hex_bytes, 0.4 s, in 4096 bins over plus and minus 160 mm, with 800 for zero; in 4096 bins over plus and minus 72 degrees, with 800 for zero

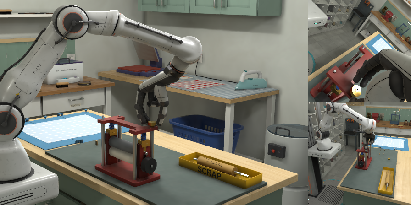R 0 422 1662, 0 100 1, -83 0 55, 37, tips 21 37 177, 34 96 178, 9 96 178, -14 57 94, -30 55 85. Base. Camera 660, 0 21 98, 100 -1 0

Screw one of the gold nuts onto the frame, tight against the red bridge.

800800800800800800F368038A77F48007568018007727F5800800800800800800800800800
